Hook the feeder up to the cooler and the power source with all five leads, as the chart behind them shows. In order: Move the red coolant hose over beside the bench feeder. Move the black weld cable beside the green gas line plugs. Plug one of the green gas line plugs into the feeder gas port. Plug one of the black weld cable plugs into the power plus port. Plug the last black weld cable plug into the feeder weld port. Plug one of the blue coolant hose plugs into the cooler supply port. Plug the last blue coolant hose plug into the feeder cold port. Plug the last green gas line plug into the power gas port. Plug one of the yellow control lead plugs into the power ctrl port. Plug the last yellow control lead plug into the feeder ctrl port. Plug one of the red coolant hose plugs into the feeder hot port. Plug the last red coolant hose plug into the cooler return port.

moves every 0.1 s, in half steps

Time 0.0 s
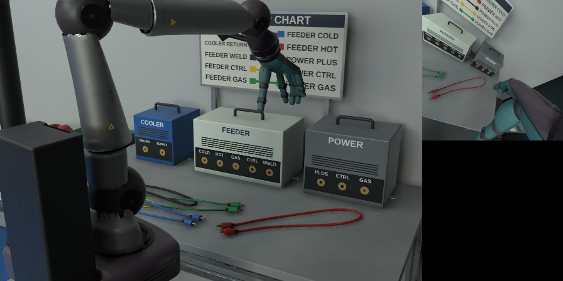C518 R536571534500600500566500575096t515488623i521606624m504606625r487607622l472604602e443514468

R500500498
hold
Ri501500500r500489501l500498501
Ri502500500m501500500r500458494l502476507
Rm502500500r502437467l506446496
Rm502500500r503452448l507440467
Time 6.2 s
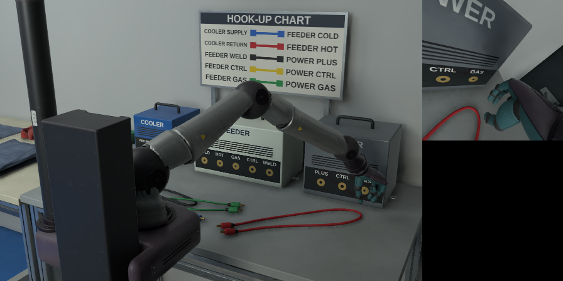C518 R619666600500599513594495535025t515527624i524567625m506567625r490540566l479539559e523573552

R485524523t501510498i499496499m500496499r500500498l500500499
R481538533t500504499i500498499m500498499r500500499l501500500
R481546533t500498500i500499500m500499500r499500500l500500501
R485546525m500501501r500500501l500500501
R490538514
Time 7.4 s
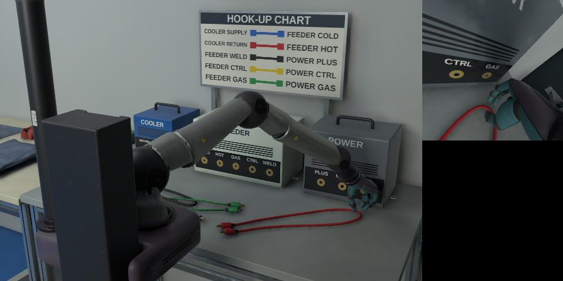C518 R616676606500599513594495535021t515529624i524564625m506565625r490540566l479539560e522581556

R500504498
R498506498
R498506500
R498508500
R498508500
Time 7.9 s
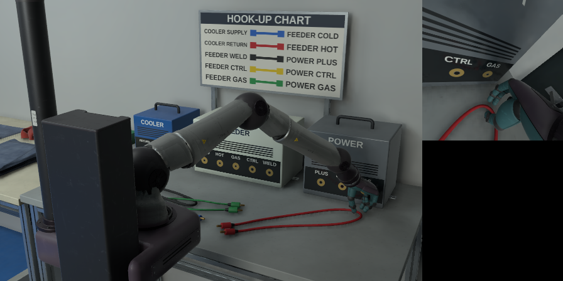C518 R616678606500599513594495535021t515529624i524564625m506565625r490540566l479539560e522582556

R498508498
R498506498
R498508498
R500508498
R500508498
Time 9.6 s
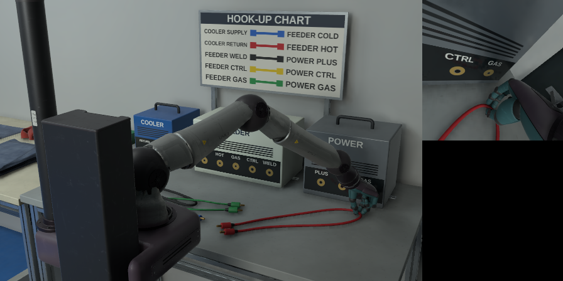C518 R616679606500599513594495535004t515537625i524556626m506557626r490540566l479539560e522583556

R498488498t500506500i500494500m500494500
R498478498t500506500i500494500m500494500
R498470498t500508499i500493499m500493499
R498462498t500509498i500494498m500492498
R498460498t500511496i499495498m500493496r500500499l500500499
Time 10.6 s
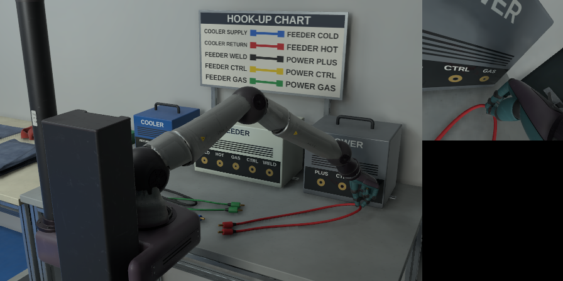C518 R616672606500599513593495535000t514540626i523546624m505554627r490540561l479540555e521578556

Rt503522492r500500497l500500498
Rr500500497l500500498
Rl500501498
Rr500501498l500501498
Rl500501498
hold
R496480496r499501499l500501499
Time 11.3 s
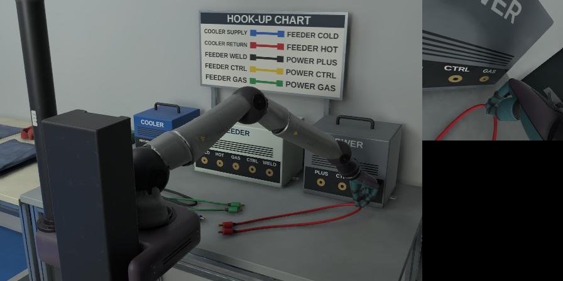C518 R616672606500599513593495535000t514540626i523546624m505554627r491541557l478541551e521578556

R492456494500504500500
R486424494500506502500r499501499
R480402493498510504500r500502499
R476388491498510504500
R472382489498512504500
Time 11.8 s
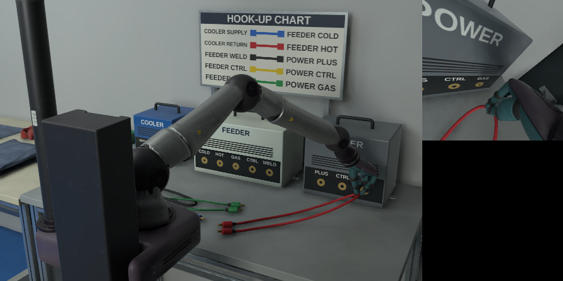C518 R614659605500599513595496531000t514540626i523546624m505554627r490543556l478542551e516568557

R468380489498512506500
R466380487498512506500
R459382485498512506500
R453384484498510506500
R447386484498510506500
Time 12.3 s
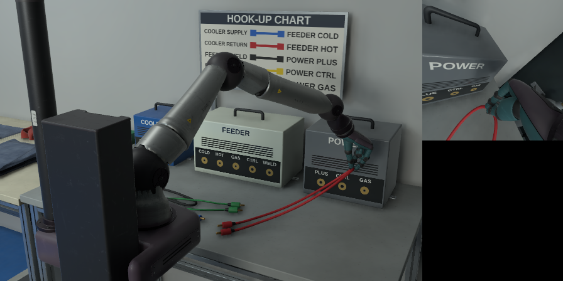C518 R607636603497599512597500524000t514541626i523546624m505554627r490543556l478542551e505554557

R443390482498510506500
R437394482498510506500e430442492
R431398480498510508500e430444490
R429400480498510508500
R427400478498510508500
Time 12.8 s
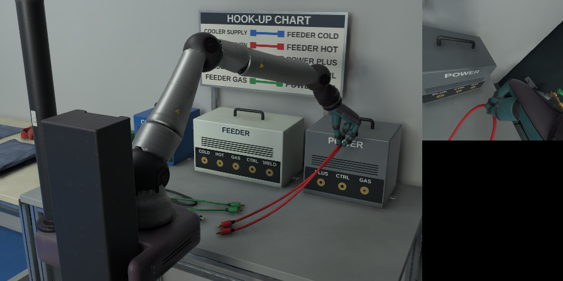C518 R595616600494599512598504517000t514541625i523546624m505554627r490543556l478542551e491542554

R425402478498510508500
R425402478498508508500
R423404479498508508500
R423406479498508508500
R421408479498508508500
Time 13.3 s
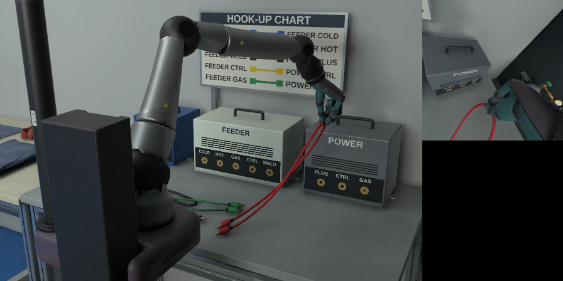C518 R580597596490599511599509511000t514541625i523546624m505554627r490543556l478542551e478532548

R417410479500510508500
R415414479500510508500
R413418479500510508500
R411422479498508508500
R409426479498508508500
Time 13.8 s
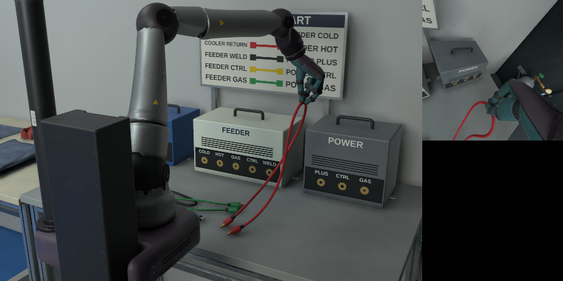C518 R563581593486598512599514505000t514541625i523546624m505554627r490543556l478542551e466524539

R407430481498508508500
R407434481498508508500e450476446
R407436481500508508500
R407436481500508508500
R411432483500508508500
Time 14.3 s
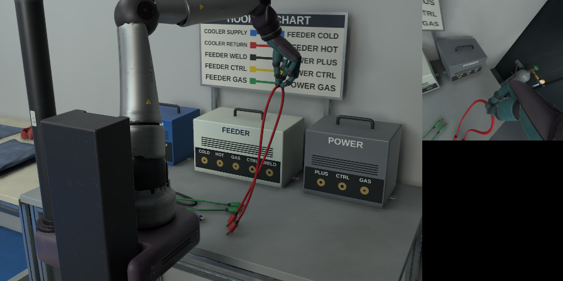C518 R545568590482598513598518499000t514541625i523546624m505554627r490543556l478542551e456518527

R420428487500508508500
R430422492500508508500
R440414498500508508500
R454412502498508508500
R464414505500508508500
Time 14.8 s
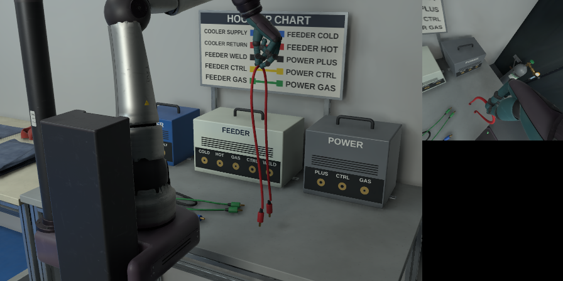C518 R531553588478597514597523494000t514541625i523546624m505554627r490543556l478542551e454516519

R476426505
R482442505500504504500
R490462502
hold
R498490498
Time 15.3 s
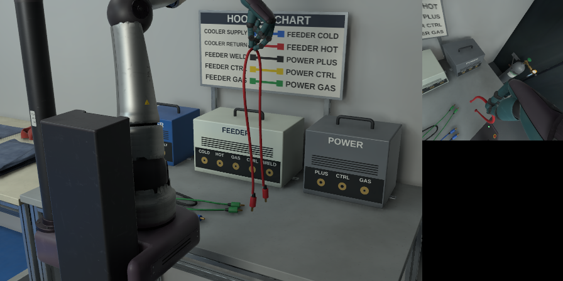C518 R528542590476596515596525491000t514541625i523546624m505554627r490543556l478542551e454517523

hold
hold
hold
hold
hold
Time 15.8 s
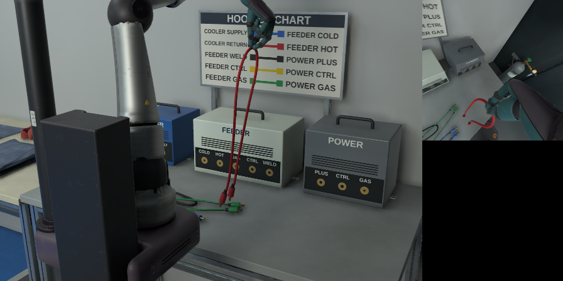C518 R528542590476596515596526491000t514541625i523546624m505554627r490543556l478542551e454517524

R502498494
hold
hold
R502498494
hold
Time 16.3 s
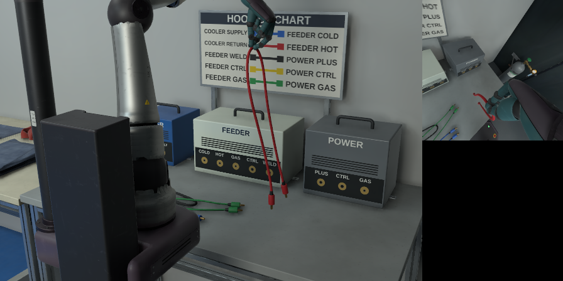C518 R528542590476596515596525491000t514541625i523546624m505554627r490543556l478542551e454517523

hold
hold
B501504500
B504512500
B508523500
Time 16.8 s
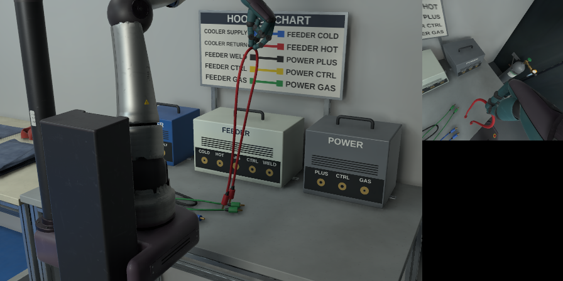C518 R527542590476596515596526491000t514541625i523546624m505554627r490543556l478542551e453517525

B512533500
R494500504 B514543500
B517551500
B519557500
B521561500
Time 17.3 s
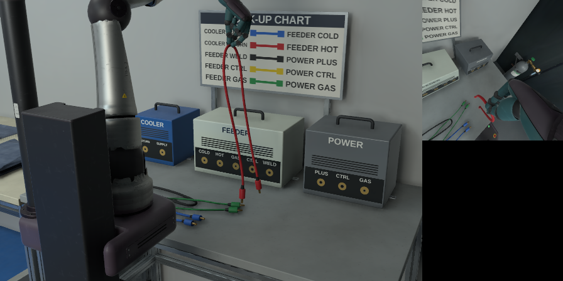C518 R511542609476596515596526491000t514541625i523546624m505554627r490543556l478542551e437517543

B521564500
B522566500
B522566500
B522564501
B520560501
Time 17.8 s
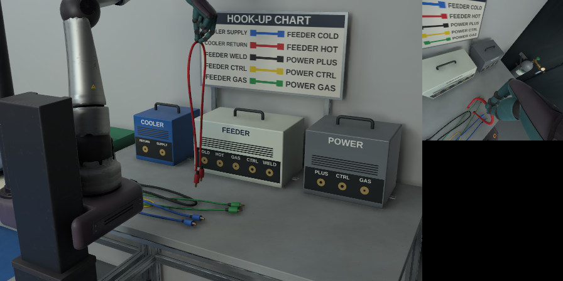C518 R487542637476596515596525491000t514541625i523546624m505554627r490543556l478542551e414517570

B518555500
B516548500
B513539500
B510529500
B507519500
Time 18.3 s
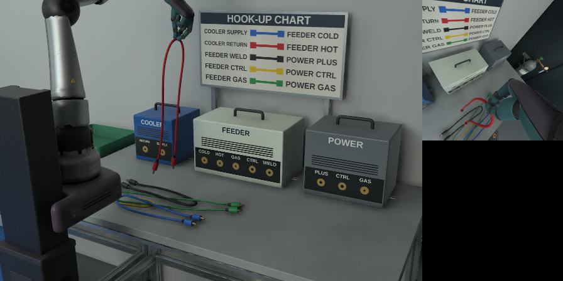C518 R471542655476596515596525491000t514541625i523546624m505554627r490543556l478542551e397517588

B503510500
hold
hold
hold
hold
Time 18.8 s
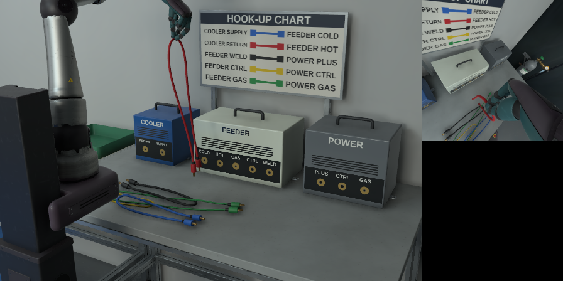C518 R469542656476596515596526491000t514541625i523546624m505554627r490543556l478542551e396517590

hold
hold
hold
hold
hold
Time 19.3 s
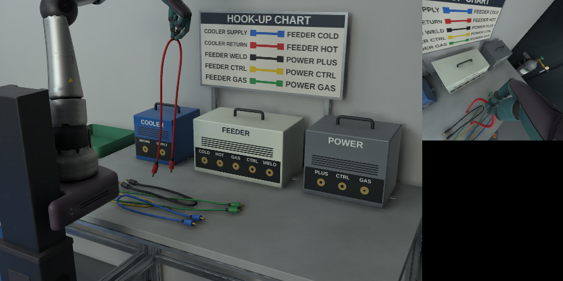C518 R469542657476596515596526491000t514541625i523546624m505554627r490543556l478542551e396517590

hold
hold
hold
hold
hold
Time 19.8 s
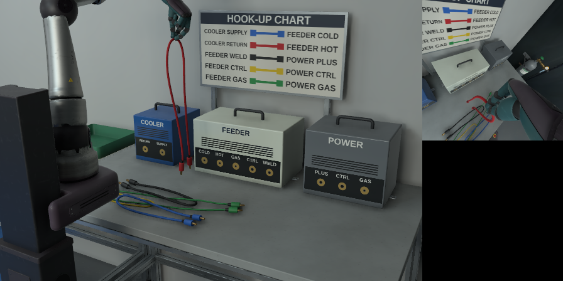C518 R469542657476596515596525491000t514541625i523546624m505554627r490543556l478542551e396517590

hold
hold
hold
hold
hold
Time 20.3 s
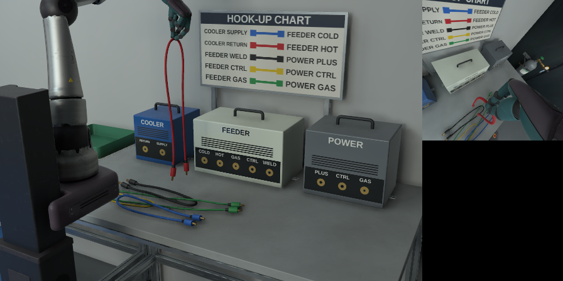C518 R469542657476596515596525491000t514541625i523546624m505554627r490543556l478542551e396517590

hold
hold
hold
hold
hold
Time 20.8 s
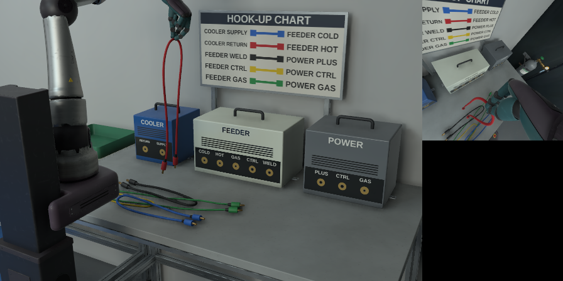C518 R469542657476596515596525491000t514541625i523546624m505554627r490543556l478542551e396517590

hold
hold
hold
hold
hold
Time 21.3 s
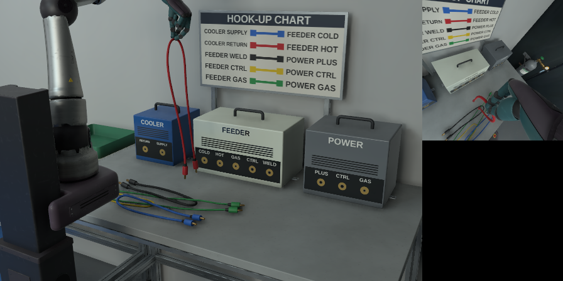C518 R469542657476596515596525491000t514541625i523546624m505554627r490543556l478542551e396517590

hold
hold
hold
hold
hold
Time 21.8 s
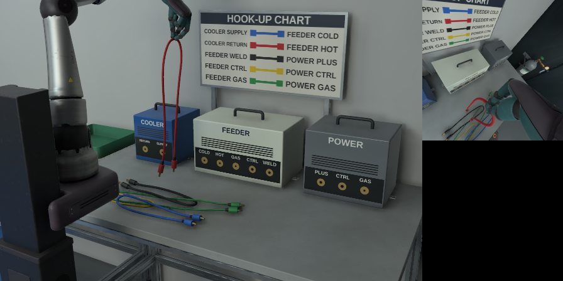C518 R469542657476596515596526491000t514541625i523546624m505554627r490543556l478542551e396517590

hold
hold
hold
hold
hold
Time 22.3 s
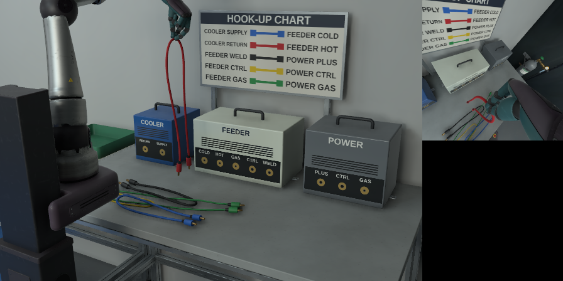C518 R469542657476596515596525491000t514541625i523546624m505554627r490543556l478542551e396517590

hold
hold
hold
hold
hold
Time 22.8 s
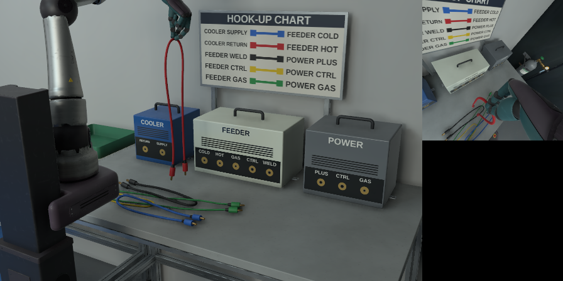C518 R469542657476596515596525491000t514541625i523546624m505554627r490543556l478542551e396517590

hold
hold
hold
hold
hold
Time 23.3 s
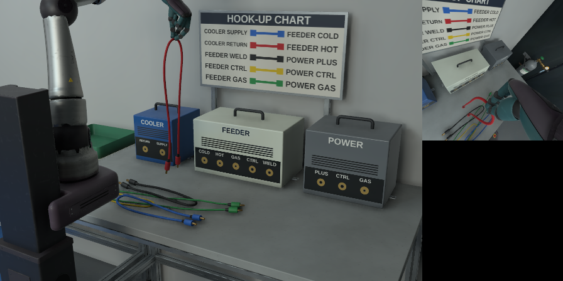C518 R469542657476596515596525491000t514541625i523546624m505554627r490543556l478542551e396517590

hold
hold
hold
hold
hold
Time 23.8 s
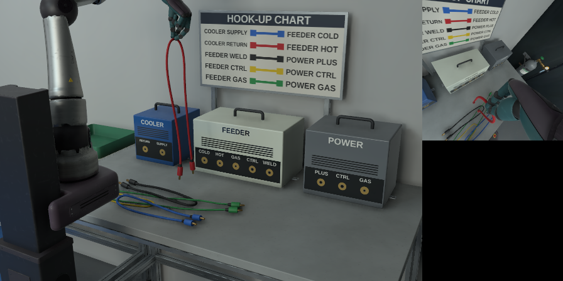C518 R469542657476596515596525491000t514541625i523546624m505554627r490543556l478542551e396517590

hold
hold
hold
hold
hold
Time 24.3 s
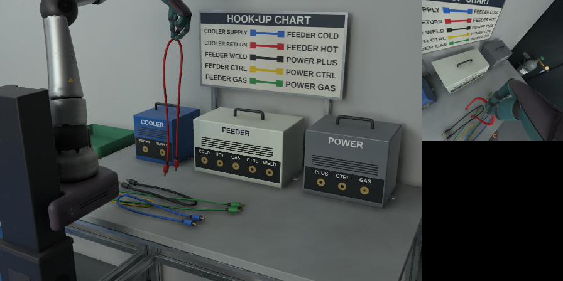C518 R469542657476596515596526491000t514541625i523546624m505554627r490543556l478542551e396517590

hold
hold
hold
hold
hold
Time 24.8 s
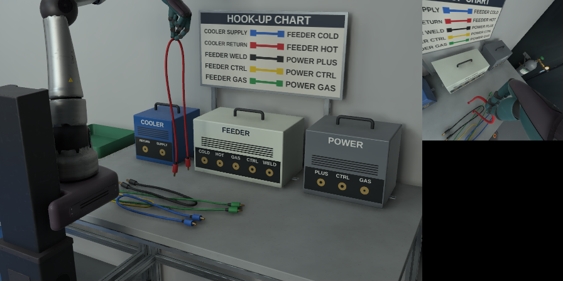C518 R469542657476596515596525491000t514541625i523546624m505554627r490543556l478542551e396517590

hold
hold
hold
hold
hold
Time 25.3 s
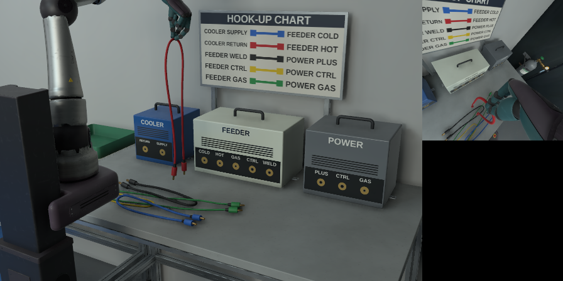C518 R469542657476596515596525491000t514541625i523546624m505554627r490543556l478542551e396517590

hold
hold
hold
hold
hold
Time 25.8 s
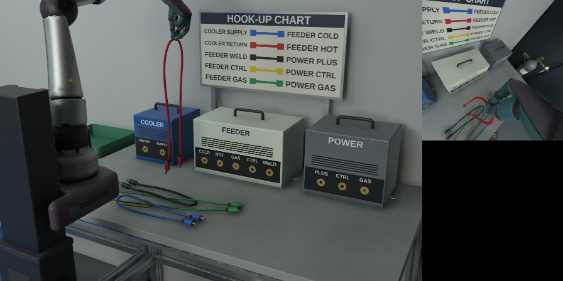C518 R469542657476596515596525491000t514541625i523546624m505554627r490543556l478542551e396517590

hold
hold
hold
hold
hold
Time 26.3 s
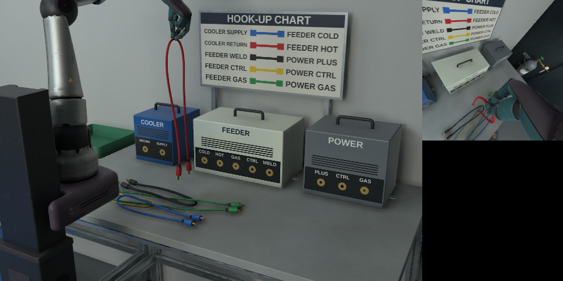C518 R469542657476596515596525491000t514541625i523546624m505554627r490543556l478542551e396517590

hold
hold
hold
hold
hold
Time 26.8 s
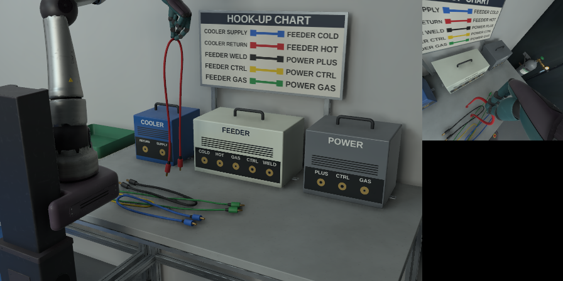C518 R469542657476596515596525491000t514541625i523546624m505554627r490543556l478542551e396517590

hold
hold
hold
hold
hold
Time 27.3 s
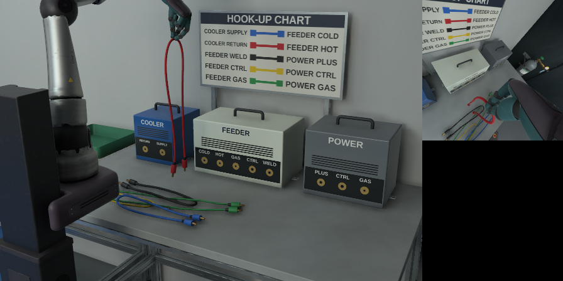C518 R469542657476596515596525491000t514541625i523546624m505554627r490543556l478542551e396517590

hold
hold
hold
hold
hold
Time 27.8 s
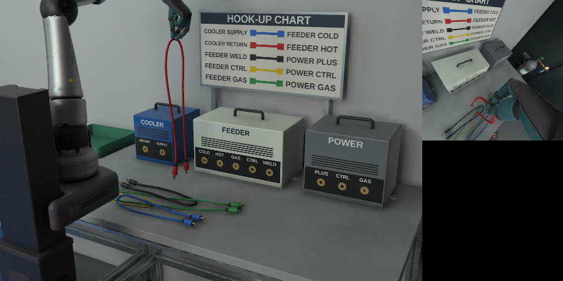C518 R469542657476596515596525491000t514541625i523546624m505554627r490543556l478542551e396517590

hold
hold
hold
hold
hold
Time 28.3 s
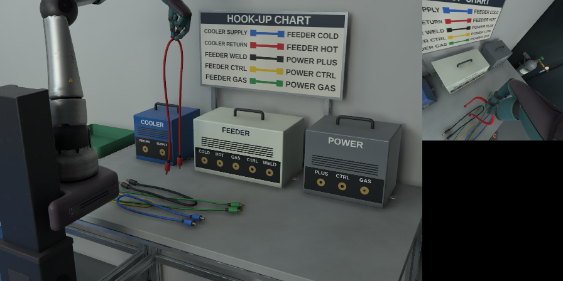C518 R469542657476596515596525491000t514541625i523546624m505554627r490543556l478542551e396517590

hold
hold
hold
hold
hold
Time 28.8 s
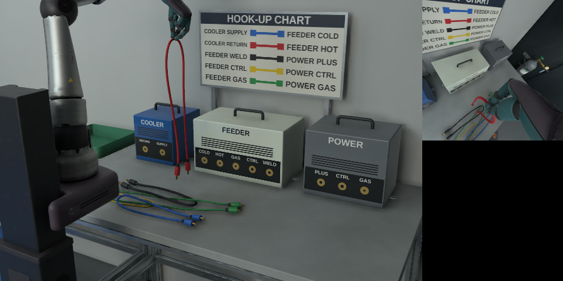C518 R469542657476596515596525491000t514541625i523546624m505554627r490543556l478542551e396517590

hold
hold
hold
hold
hold
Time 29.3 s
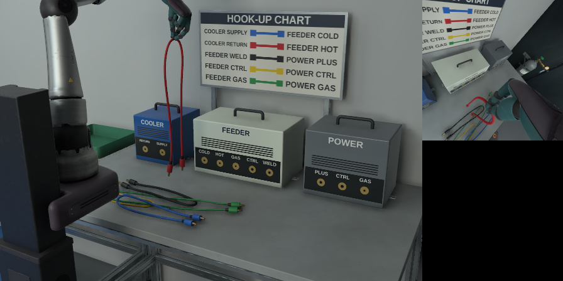C518 R469542657476596515596525491000t514541625i523546624m505554627r490543556l478542551e396517590

hold
hold
hold
hold
hold
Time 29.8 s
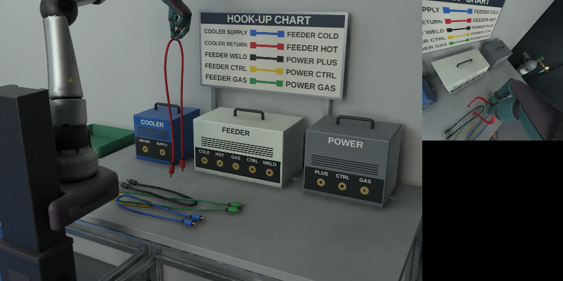C518 R469542657476596515596525491000t514541625i523546624m505554627r490543556l478542551e396517590

hold
hold
hold
hold
hold
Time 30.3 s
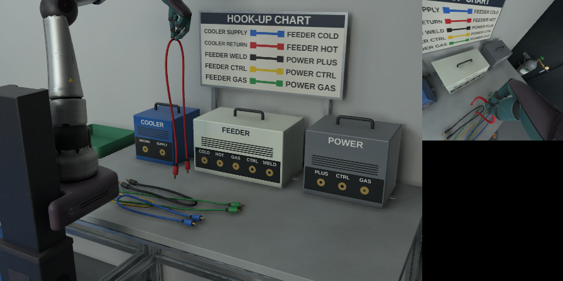C518 R469542657476596515596525491000t514541625i523546624m505554627r490543556l478542551e396517590

hold
hold
hold
hold
hold
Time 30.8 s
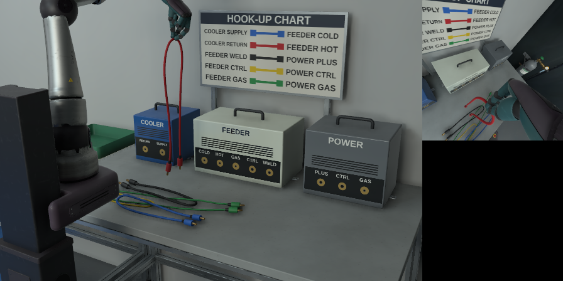C518 R469542657476596515596525491000t514541625i523546624m505554627r490543556l478542551e396517590

hold
hold
hold
hold
hold
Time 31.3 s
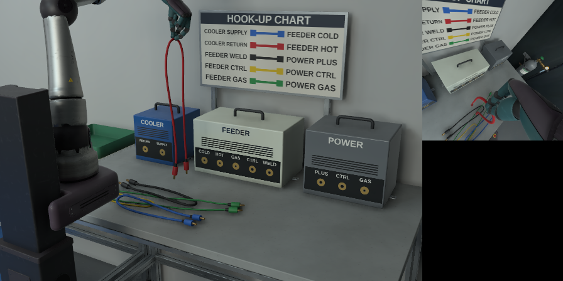C518 R469542657476596515596525491000t514541625i523546624m505554627r490543556l478542551e396517590

hold
hold
hold
hold
hold
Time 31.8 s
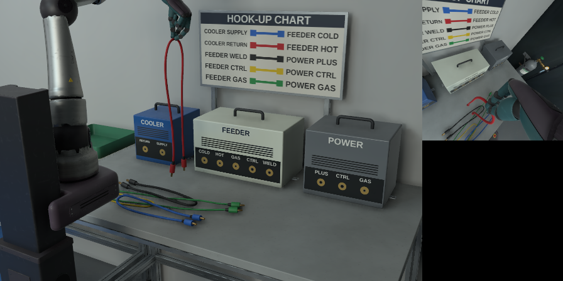C518 R469542657476596515596525491000t514541625i523546624m505554627r490543556l478542551e396517590

hold
hold
hold
hold
hold
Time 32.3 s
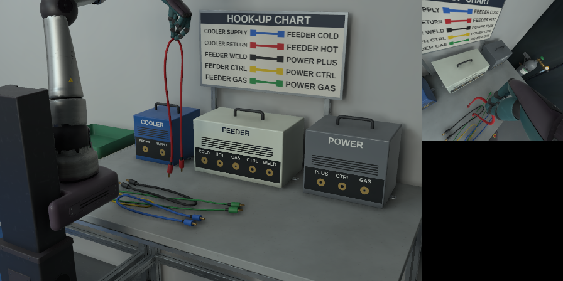C518 R469542657476596515596525491000t514541625i523546624m505554627r490543556l478542551e396517590

hold
hold
hold
hold
hold
